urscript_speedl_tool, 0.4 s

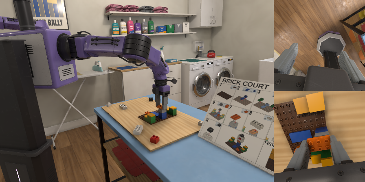R 116 352 927, 0 100 0, 54 0 -84, 47. L -668 57 1323, 0 100 0, 97 0 -24, 94. Camera 444, -2 27 96, 100 6 0

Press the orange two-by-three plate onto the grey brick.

speedl(in_tool([-0.001, 0.001, 0.026, 0.00, 0.00, 0.00]), a=5) # right
rq_move(155) # right
speedl(in_tool([0.000, 0.000, 0.000, 0.00, 0.00, 0.00]), a=5) # left
rq_move(0) # left
